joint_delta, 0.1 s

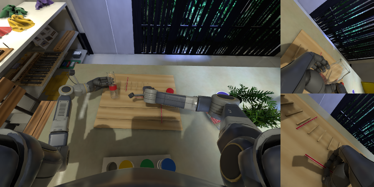R joints 26 54 -104 87 16 -67 81, 495 -37 5, 0 0 -100, 100 1 0, 0, tips 18 37 107, 19 54 108, 6 43 66, -10 41 59, -22 41 53. L joints 68 27 -61 77 93 -66 34, 525 180 147, 5 -100 -1, -87 -5 50, 41, tips 15 -18 124, 22 -74 126, 4 -74 126, -12 -75 122, -28 -69 109. Torso joints 571. Base. Head 0 57. Camera 103 1 669, 54 0 -84, 0 -100 0

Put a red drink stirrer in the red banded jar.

R500501501504503496498500t500505498i501495497m500500499r499501499l500500499 L500500500500500500501485t502461487i499521495m500513496r501505499l500500500 E500499
